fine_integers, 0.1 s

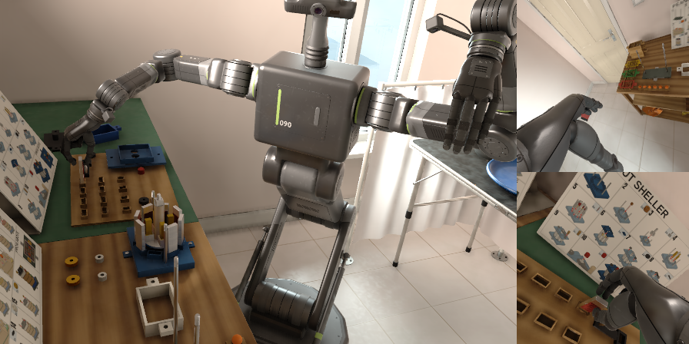R 309 -598 96, 0 0 -100, 68 -74 0, 22, tips 15 28 125, 24 65 125, 6 65 126, -10 40 66, -21 39 59. L 419 395 478, 0 0 -100, -100 0 0, 96, tips 15 12 123, 21 -106 124, 4 -106 125, -13 -107 122, -28 -104 102. Base. Camera 1345 381 816, -82 -32 -47, -40 91 8
30879,-59800,9554,-29261,-11430,40,2200,1479,2825,12472,2403,6526,12526,624,6525,12564,-1027,4017,6621,-2112,3885,5935,41856,39504,47821,-22217,22192,18,9600,1501,1200,12308,2110,-10566,12424,398,-10619,12530,-1254,-10691,12154,-2814,-10436,10223,0,0,0

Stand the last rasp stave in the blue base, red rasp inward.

30851,-59810,9469,-29265,-11421,49,1839,1479,3225,12472,2403,6326,12526,624,6125,12564,-1036,4058,6633,-2090,3882,5850,41841,39508,47813,-22213,22197,19,9600,1501,1200,12308,2110,-10566,12424,398,-10619,12530,-1254,-10691,12154,-2814,-10436,10223,4,-2,5
